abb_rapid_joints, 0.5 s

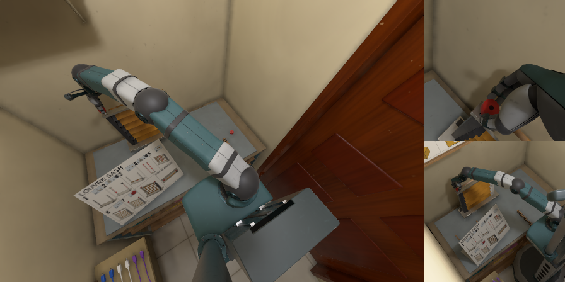R joints -29 54 47 46 19, 711 384 1163, -14 15 -98, 97 23 -10, 24, tips 15 28 124, 21 67 125, 4 67 125. Torso joints 759. Base. Camera -1 140 1695, 45 -25 -86, -49 -87 0
MoveAbsJ [-28.6,54.2,47.4,45.7,19.1], vmax, fine, tool0;
g_MoveTo 23.9;
Set_thumb [14.8,27.7,123.7];
Set_index [21.4,66.5,125.1];
Set_middle [4.1,66.7,124.6];
Set_torso [758.8];
Set_base [0.0,0.0,0.0];

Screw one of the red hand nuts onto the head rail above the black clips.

MoveAbsJ [-28.6,54.7,48.6,44.1,19.1], vmax, fine, tool0;
g_MoveTo 8.7;
Set_thumb [16.1,41.7,119.8];
Set_index [20.7,56.1,122.1];
Set_middle [4.3,62.1,123.0];
Set_base [0.2,0.0,0.0];
